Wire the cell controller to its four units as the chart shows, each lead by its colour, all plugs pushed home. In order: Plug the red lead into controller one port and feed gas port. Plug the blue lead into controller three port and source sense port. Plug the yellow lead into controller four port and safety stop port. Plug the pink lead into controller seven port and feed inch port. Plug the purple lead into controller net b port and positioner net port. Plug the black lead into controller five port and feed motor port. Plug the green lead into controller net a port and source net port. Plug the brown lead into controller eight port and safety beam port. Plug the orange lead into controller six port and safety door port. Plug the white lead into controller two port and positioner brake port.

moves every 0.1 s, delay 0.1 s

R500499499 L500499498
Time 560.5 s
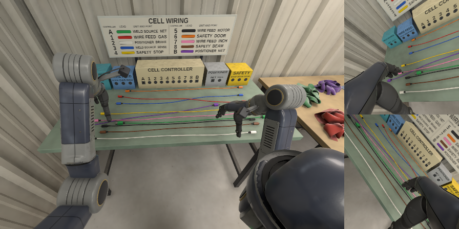C543 R556607351500600500456500590096t515488623i521606624m504606625r487607622l472604602e574623293 L438588353500600500544500410096t515512623i521394624m504394625r487393622l472396602e444599284 E474543

Lm500502500
Li498500500m500519499r500511501l500502501
R499499498 L499500499i496500500m500544485r500542494l502524507
Li495500500m501555462r502563467l506554496
Lm502541456r503551448l507561468
Li498500500m502517469r502523457l505538455
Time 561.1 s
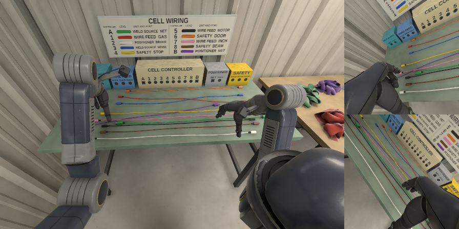C543 R556607351500600500456500590096t515488623i521606624m504606625r487607622l472604602e574623293 L438588353500600500544500410076t515512623i517395624m505448599r488450602l476438605e444598284 E474543

Lm501504488l501511465
Lm500501494l500500486
Lm500500495r500500498l500499494
Rm500498500 Lr500500498
Ri498500500m500481499r500489501l500498501 Lm500500499r500500498
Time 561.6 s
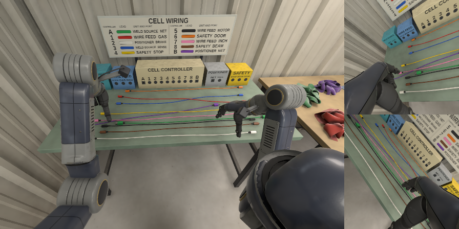C543 R556607351500600500456500590096t515488623i521606624m504606625r487607622l472604602e574623293 L438588353500600500544500410072t515512623i515394624m506456575r490461570l478461561e444599284 E474543

Ri496500500m500456485r500458494l502476507 Lr500500498
Ri495500500m502445462r502437467l506446496
Rm502459456r503450448l507439468 Lr500500498
Ri498500500m502483469r502477457l505462455 Lr500499499
Rl501489465 Lr500499499
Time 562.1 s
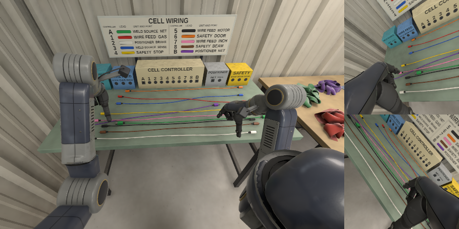C543 R556607351500600500456500590072t515488623i516604624m506545585r490540580l478541586e574623293 L438588353500600500544500410072t515512623i515394624m506457575r490461567l478461560e444599284 E474543

Rm500499494l500500486
Rm500500496r500500498l500501494
R500497499m500500497r500500498 L500496498
R500490499r500500498e500491500 L500490498e500490500
R499482499r500500498e499482499 L500482499e500482500
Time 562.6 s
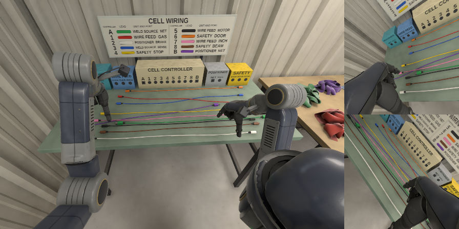C543 R556607351500600500456500590072t515488623i515605624m506544575r490539569l478539560e574623293 L438587353500600500544500410072t515512623i515394624m506457575r490460566l478461560e444598284 E474543

R499476498e500477501 L499476498e500477500
R500473498r500500498e502476504 L499474498e500476502
R500475498r500501499e501477503 L499476499e500477501
R500479499r500501499e500479500 L500479499e500479500
R499483499e498482497 L500483498e500482499
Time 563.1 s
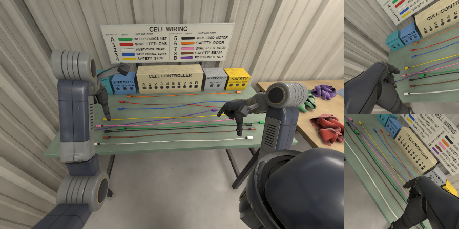C543 R556606351500600500456500590072t515488623i515605624m506544575r490540567l478539560e574623294 L438586353500600500544500410072t515512623i515394624m506457575r490460566l478461560e444598285 E474543

R499490498e497488496 L500490498e500489498
hold
R500499499
L499499499
hold
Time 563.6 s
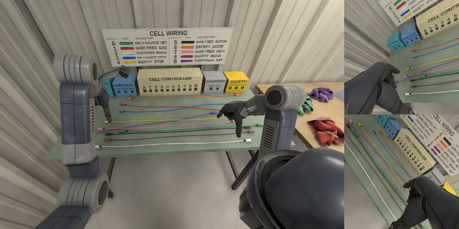C543 R557608351500600500456500590072t515488623i515605624m506544575r490540566l478539560e574623293 L438588353500600500544500410072t515512623i515394624m506457575r490460566l478461560e444599284 E474543

hold
E510508
E535526
E565549
E586565
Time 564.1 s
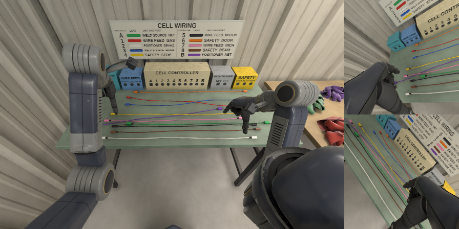C547 R566606346500600500464500593072t515488623i515605624m506544575r490540566l478539560e579622287 L448587358500600500536500407072t515512623i515394624m506457575r490460566l478461560e448597289 E478547

E588566
E567551
hold
hold
hold
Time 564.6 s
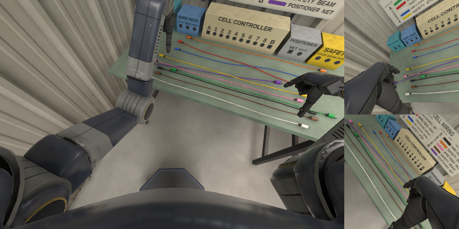C562 R603602319500600500499500600072t515488623i515605624m506544575r490540566l478539560e593617259 L497582372500600500501500400072t515512623i515394624m506457575r490460566l478461560e472593307 E499563

hold
hold
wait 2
B502499499
B507498495
B515496489
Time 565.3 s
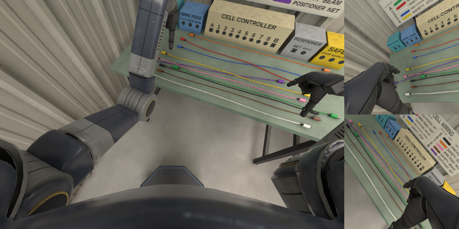C563 R604601318500600500500500600072t515488623i515605624m506544575r490540566l478539560e593617258 L498582372500600500500500400072t515512623i515394624m506457575r490460566l478461560e473593308 E500563

B524493483
B531491478
B537489474
B543487470
B547486466
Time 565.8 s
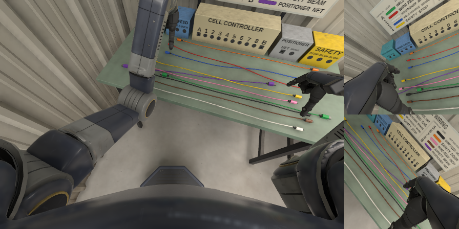C563 R604602318500600500500500600072t515488623i515605624m506544575r490540566l478539560e593617257 L498582372500600500500500400072t515512623i515394624m506457575r490460566l478461560e471593305 E500563

B551485463
B553483462
B555483461
B555483461
B553483461
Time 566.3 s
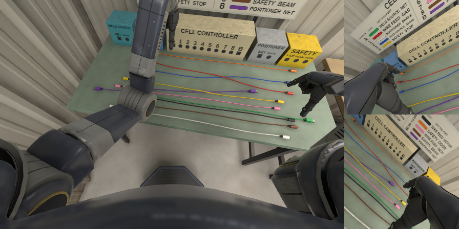C563 R604602318500600500500500600072t515488623i515605624m506544575r490540566l478539560e592617256 L498582372500600500500500400072t515512623i515394624m506457575r490460566l478461560e471593304 E500563

B551484463
B548486466
B543487469
B537489473
B531491478
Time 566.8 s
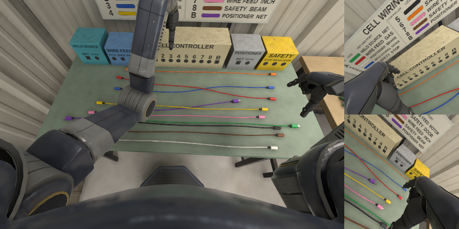C563 R603602317500600500500500600072t515488623i515605624m506544575r490540566l478539560e592617256 L498582371500600500500500400072t515512623i515394624m506457575r490460566l478461560e471593304 E500563

B525493483
B517495488
B509497493
hold
R498498497
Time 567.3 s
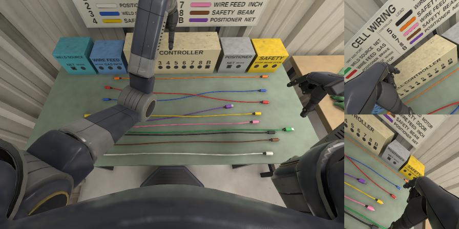C563 R603602317500600500500500600072t515488623i515605624m506544575r490540566l478539560e593617257 L498582371500600500500500400072t515512623i515394624m506457575r490460566l478461560e472593306 E500563

hold
hold
hold
hold
hold
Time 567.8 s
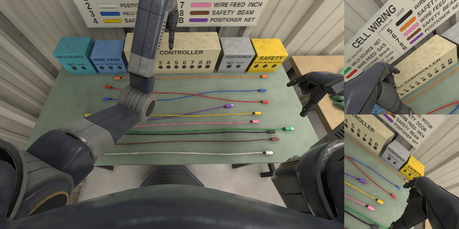C563 R603602318500600500500500600072t515488623i515605624m506544575r490540566l478539560e593617258 L498582372500600500500500400072t515512623i515394624m506457575r490460566l478461560e473593307 E500563

hold
R500499504503500495500t500504501i500496501e501500495 L495502498501501501500t500496501i500504501
R501500510505500490500t500512501i500489501e500501491 L491506499502502502500t500488501i500511501
R502501514507500487500i500488501e495504493 L489509499502503502500i500512501
R502501516508500485500t500513500i500487500 L487510499503503503500t500487500i500513500
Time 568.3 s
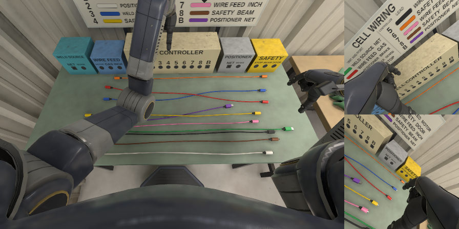C563 R604602321510599505500495600060t515496624i516597625m506544575r490540566l478539560e593617256 L496584372498600502498502400059t515504624i515403625m506457575r490460566l478461560e471594307 E500563

R502501517509500484500t500512500i500487500 L487510499503503503500t500488500i500513500
R503500517509500483500t500514500i500487500 L487510499503503503500t500486500i500513500
R503501517509501483500t500514500i500487500 L487510499503503503500t500486500i500513500
R503502517509502484500t500512500i500488500 L487510498503504503500t500488500i500512500
R503502517509503484500t500510500i500488500 L486510499504504503500t500490500i500512500
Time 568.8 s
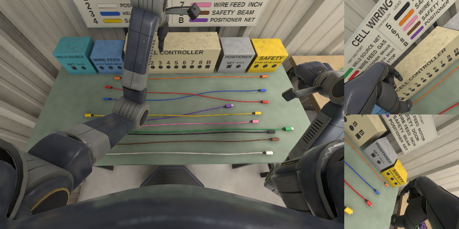C563 R608602332539590520497480598030t515515624i516577625m506544575r490540566l478539560e585622253 L489590372492599507491507401030t515485624i516423625m506457575r490460566l478461560e466601304 E500563

R503502517509503484500t500508500i500496500 L486510499504503503500t500492500i500504500
R503502517509503484500t500503500i500496500 L486510499503503503500t500497500i500504500
R503503516509503484500t500503500 L485511498503503503500t500497500
R502504514509503484500 L485512498504503503500
R501505511509503484500t501513497i501488497m500500498r500500498l501500498 L483512499504504504500t501487497i501512497m500500498r500500498l501500498
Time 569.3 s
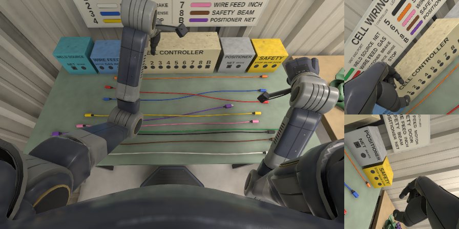C563 R611603342565570530495465594017t515524624i516568625m506544574r490540566l478539560e570629249 L482596372487598515484513402016t515476624i516432625m506457574r490460566l478461560e461609299 E500563

R500505508508502483500t500503499i500497499m500500499r500500499l501500499 L480513499504504505500t500496499i500503499m500500499r500500499l501500499
R499506504507502482500t501511497i501490497m500500498r500500498l500500498 L478514498504504506500t501489497i501510497m500500498r500500498l500500498
R496509496505500482500t500495502i499506502m500500501r500500501l500500501 L475515498504505507500t499505502i498494502m500500501r500500501l500500501
R493511488503497483500 L472517498504505507500
R492512482500494485500t499493502 L471518498503505508500t499507502i499493502
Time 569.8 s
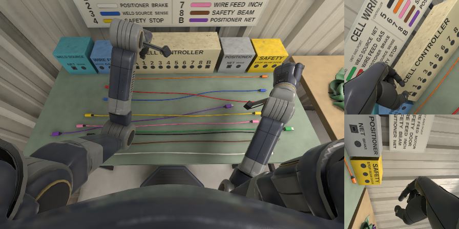C563 R611607344584542535484458589007t516531623i516563625m506544573r490540565l479539559e547631242 L469604373478595524474518405007t515468623i516437625m506457573r490460565l479461559e453617291 E500563

R492513480498493486500 L471517498503505509500i500498500
R499516489495491489500 L469520501503506510500
R506521505492489494500 L466524504502507512500
R510522522490487500500 L467526507501507512500
R511522533488487504500 L471526509501506511500
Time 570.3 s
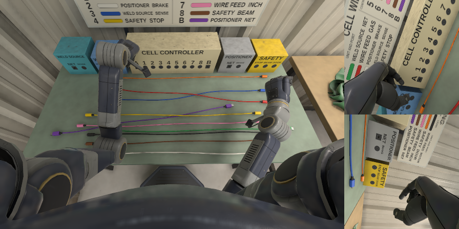C563 R611616342583530547461470587014t515527625i515567626m506544574r490540566l479539560e537628234 L451615375463587532460516410013t515473625i515433625m506457574r490460566l479461560e446624281 E500563

R512520539487489506500 L473524509501505510500
R513519541486490507500 L476522508500506509500
R514518542486491507500 L477521507500506509500
R514518543486492508500 L477521507501506509500
R513518543486492508500 L478520508501506509500
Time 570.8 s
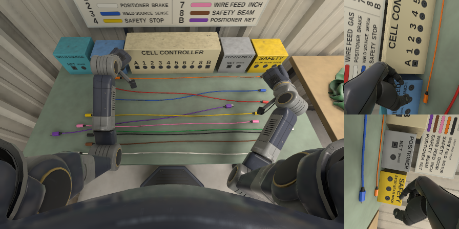C563 R618628365568552552447487584014t515527625i515567626m506544574r490540566l479539560e559630254 L437628380452579537448507415013t515473625i515433625m506457574r490460566l479461560e442626274 E500563

R512517542486492507500 L479520508501505509500
R510515537487494505500 L481518506501505508500
R508512529490495504500 L484514504501504506500
R505507517494497503500 L490508502501503504500
R502502506 L496503500
